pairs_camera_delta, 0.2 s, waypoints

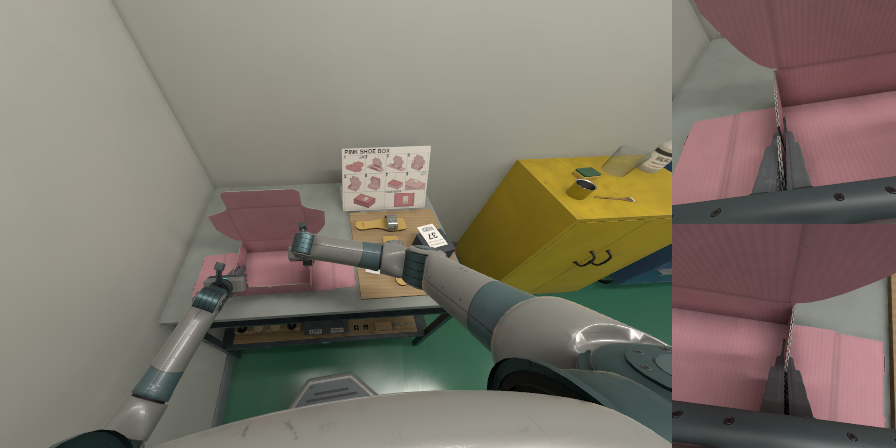R -103 146 918, -3 32 95, 100 -5 5, 2. L -382 180 905, -5 -18 98, 100 -5 4, 6. Base. Head -8 50. Camera 834, 0 -64 -77

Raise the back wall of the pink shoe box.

R: position x=+0 y=-1 z=+1 rotation rx=+0.6 ry=+0.0 rz=+0.1 grip=-2 | L: position x=+1 y=+6 z=+6 rotation rx=+1.7 ry=-0.3 rz=+0.2 grip=-6 | base forward=+0 left=+0 turn_left=+0.0
